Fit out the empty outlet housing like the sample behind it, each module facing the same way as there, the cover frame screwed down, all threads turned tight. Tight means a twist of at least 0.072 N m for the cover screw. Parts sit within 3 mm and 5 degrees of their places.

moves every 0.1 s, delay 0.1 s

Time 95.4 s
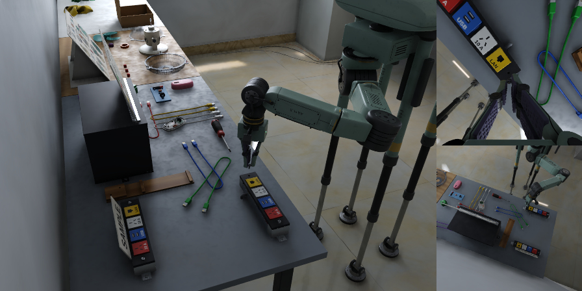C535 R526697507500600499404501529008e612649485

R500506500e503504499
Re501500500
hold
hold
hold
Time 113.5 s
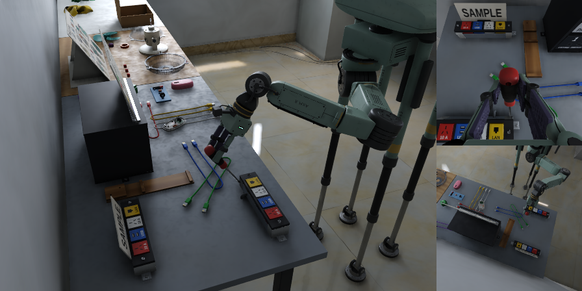C535 R498678494452586484467500595032e612651484

R513491505506500483500
R514491505506500483500
R515492505506500483500
R515493505505500483500
R514495505505500484500e485483508
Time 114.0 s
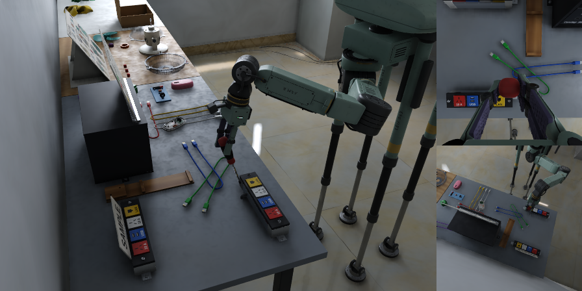C535 R506673497484599495468500595032e601640488

R513496505505500485500e487479509
R512496504504500486500e488482509
R510497503504500488500e490484508
R508499503503500490500e493484508
R505499502
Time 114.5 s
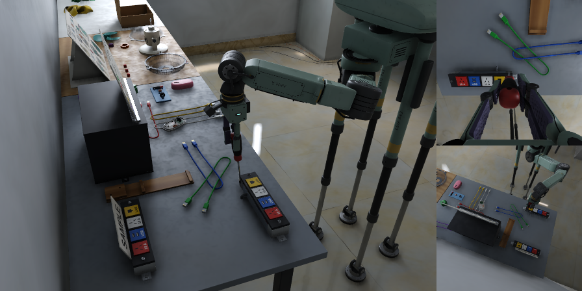C535 R512671499507600503468500595032e596630493

R502499501500500498500
hold
R500500499500500500490
hold
hold
hold
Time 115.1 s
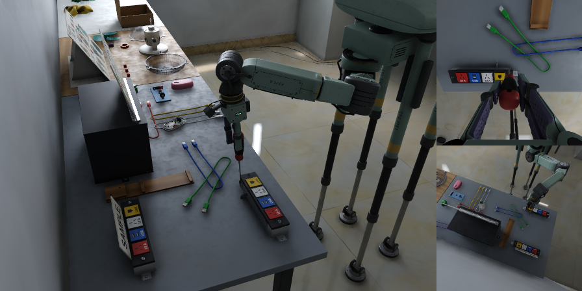C535 R513671499509600503468500595032e595629493

hold
hold
R500490500
R500479500
R500471500500498500500
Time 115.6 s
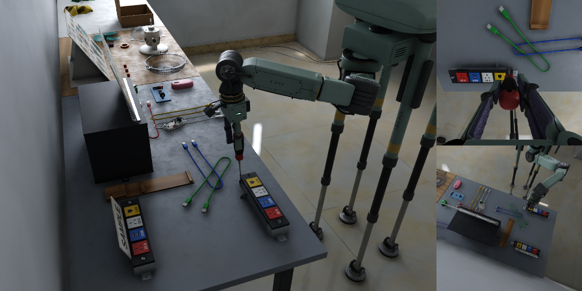C535 R513668499509600503468500595031e595628494

R501468499499495501500
R504468493495485507500
R508470485491474515500
R512475478489468521500
R513482475488467524500e554500490
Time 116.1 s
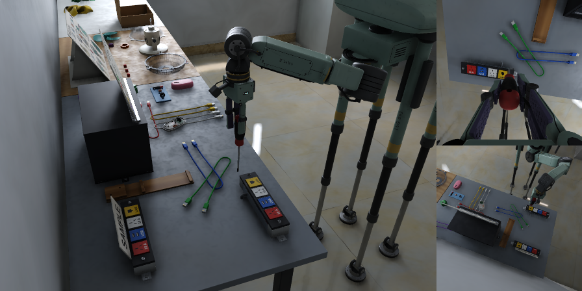C535 R514654496498600496448502585031e602620495

R514488474490467526500e551516486
R514491474493467527500e545523487
R515493473496465525500e540518493
R516494472501464523500
R517497471508462519500
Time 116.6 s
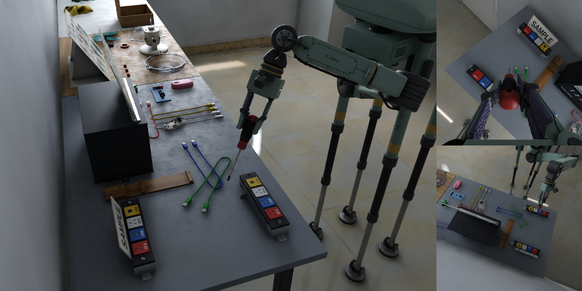C535 R523646480462586465409474533031e632626490

R518499471514462513500
R519501472519463506500
R519502474523464501500
R518504475525465497500
R517507475526466494500
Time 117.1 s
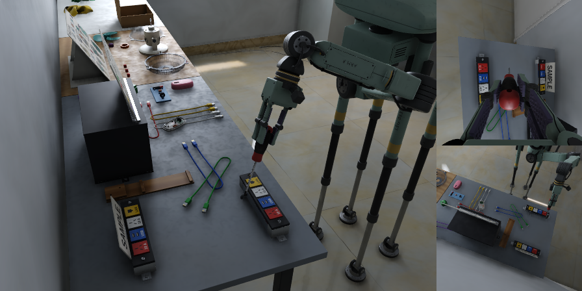C535 R533646465474592470417463458031e631625491

R517508475524467492500
R517510477521469492500
R514515480515472494500
R510519485509478496500
R506517491504487498500
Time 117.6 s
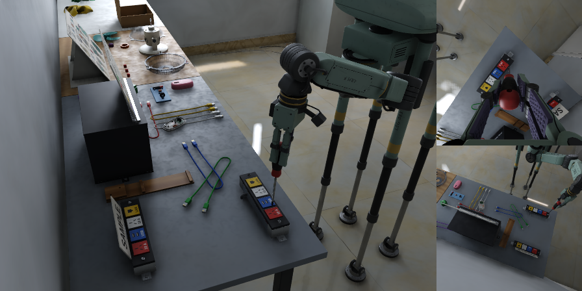C535 R541652454494600498451495413031e620625490

R502512498
R500507500
R500502500500500500500
hold
hold
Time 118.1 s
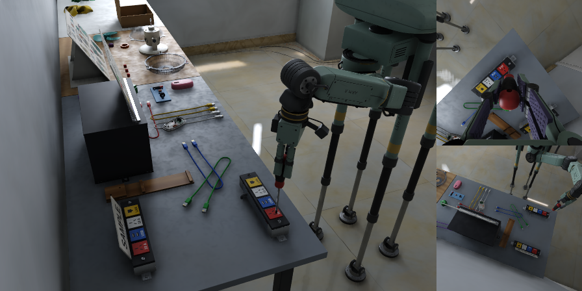C535 R542658452496600501461500408031e621628489

hold
R504504498
R507509496
R507512496
R504510498500500499500
R501509499
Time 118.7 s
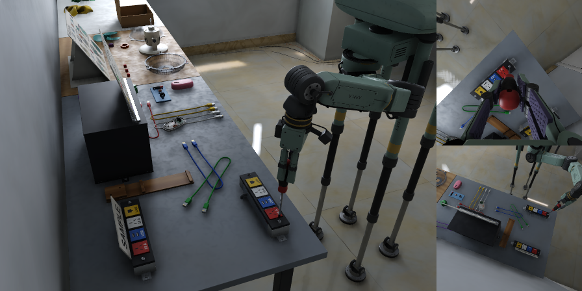C535 R545662450496600501461500408031e624630488

R500507500
R500505500
R501504500501504500500
R499504499501522500500
R498504498501541499500
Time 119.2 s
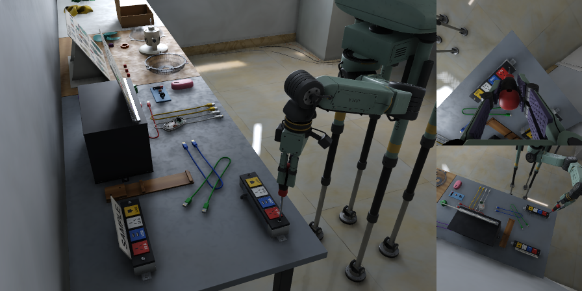C535 R545664450496600501455499411031e624631488

R497504498501550499500e490502499
R497504498501553499500e492495502
R497504499501553499500e492496502
R497504499501553499500
R496504500501553499500
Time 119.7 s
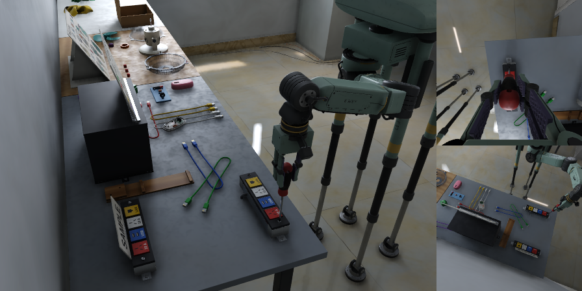C535 R543664449499600503401499483031e620630488

R496504501500552499500
R497504501500552500500e496496501
R497504501501554500500e497496502
R497504502501554499500
R497504503500554499500
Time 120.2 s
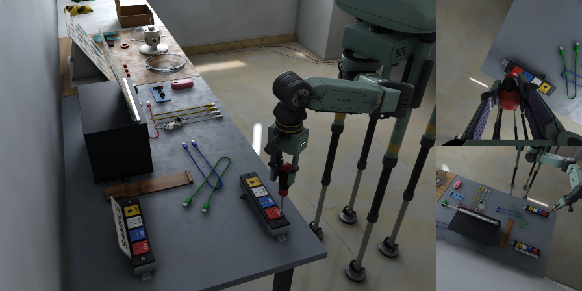C535 R541664450503600502438500579031e616629489

R499504504501553500500
R500504503501553500500
R500504504501554500500e504497500
R500504503501549499500e504496501
R500504502501532499500e503497501
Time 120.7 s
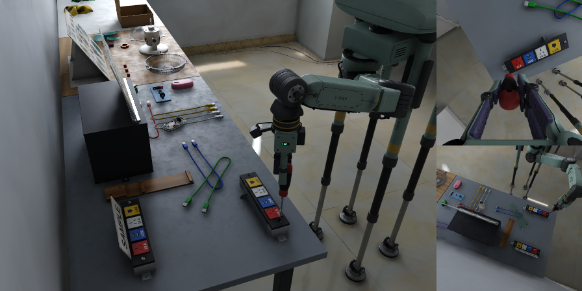C535 R541664452503600498528501596031e618629489

Re500501500
hold
hold
R500497499
R500492498501497500500
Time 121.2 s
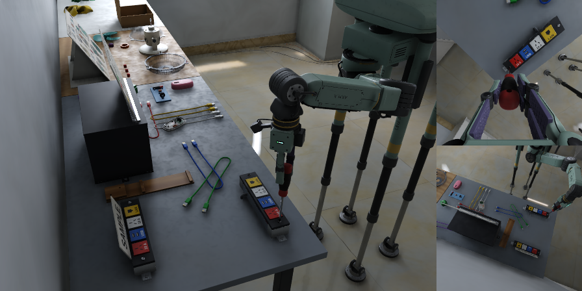C535 R541664452503600498538501592031e618629489

R500492497501478500500
R500496497500457500500
R500500497500448500500
R501500496500446500500
R502499496500446500500
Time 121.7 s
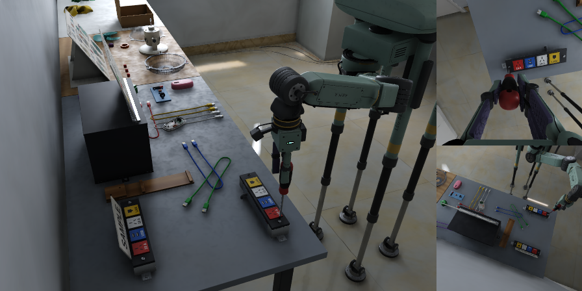C535 R541662450503600502467500594031e616626490

R502499497499446500500
R503500498500445500500
R504500499500446500500
R504500499500445500500
R504499500500446500500
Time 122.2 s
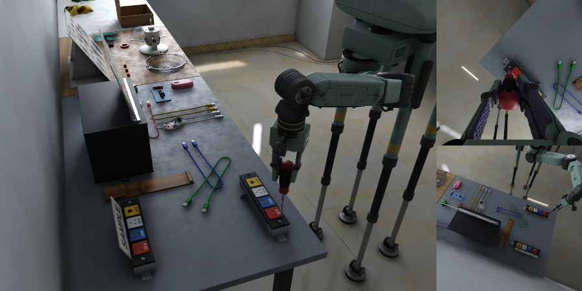C535 R543662449501600503403500523031e618623491

R504499501501446500500
R503500501500445500500
R503500502500445500500
R503500503500446500500
R502500503501446500500e508499500
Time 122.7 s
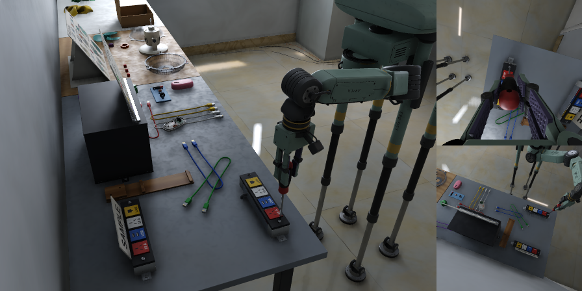C535 R545662450497600502430500429031e623618493

R501499503501450500500
R501501501500468500500
R501502501
R500503501500498500500
R500504500
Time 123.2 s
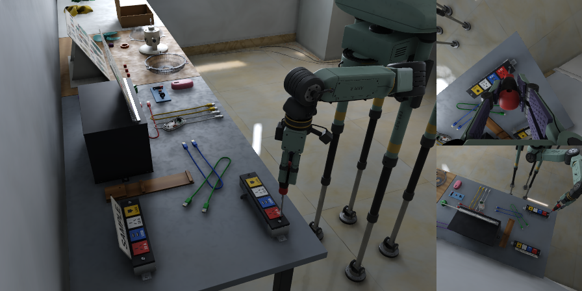C535 R545662451496600501471500404031e625618493

R500505500
R500506499500504500500
R499506498500524500500
R498506497500546500500
R497506496500556500500
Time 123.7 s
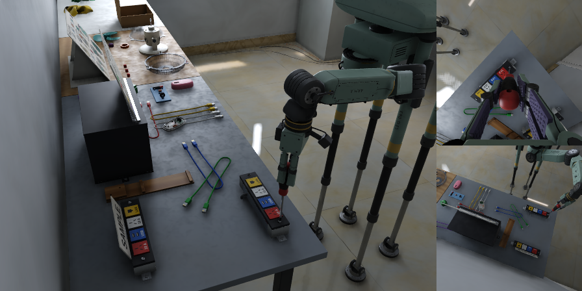C535 R545663450497600502440500420031e624620492

R497506497500557500500
R496506497500559500500
R496506498501557500500
R496506499501557500500
R496506500500559500500
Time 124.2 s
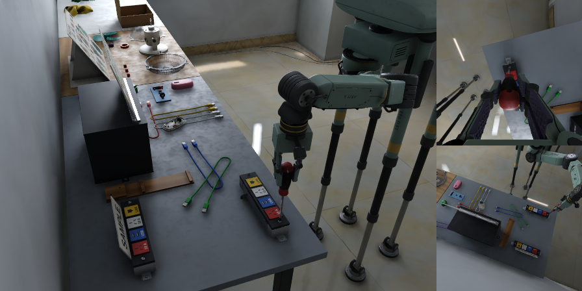C535 R543663449500600503401500512031e619625490

R496506501500559500500
R497506501501558500500
R497506502501559499500
R497506503500559499500
R498506504500559499500
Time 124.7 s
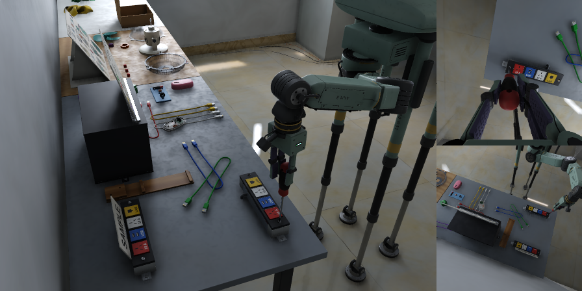C535 R541663450503600500464501593031e616628489

R500506503501558500500
R501506503501559500500
R501506503501558499500
R501506503501558499500
R502506503501557499500
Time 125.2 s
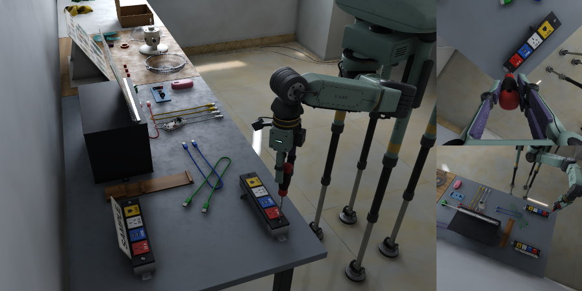C535 R541663452502600497564501577031e618630488

R504506502501558499500e509502499
R504506501501559499500
R504506501500558499500
R504506500500555499500e509498501
R503506499501535499500e506494502
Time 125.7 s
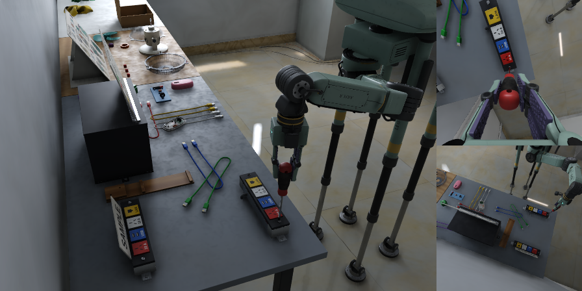C535 R543663453498600496599501483031e623630488

R501506499501514499500
hold
hold
R501499499
R500493499500496499500
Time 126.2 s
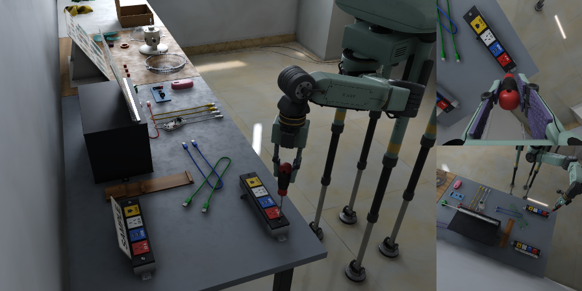C535 R543663453499600497596500471031e624629489

R498486500500477500500
R497483501500456500500
R496489500500445500500
R496497498500442500500
R497500497500442500500
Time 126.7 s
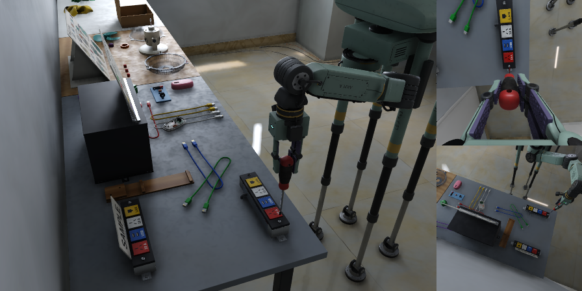C535 R542658453501600497593500536031e620624490

R498499497500444500500
R498499497499443500500
R499500496499443500500
R500500496500443500500
R501500496500443500500
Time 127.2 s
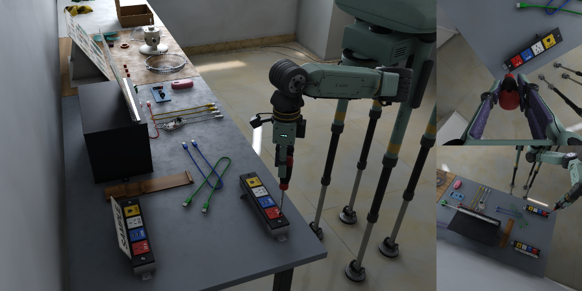C535 R541658451504600500502500600031e615620492

R501500496500443500500
R502500497500443500500
R503500498500443500500
R504499498499442500500
R504500498500442500500
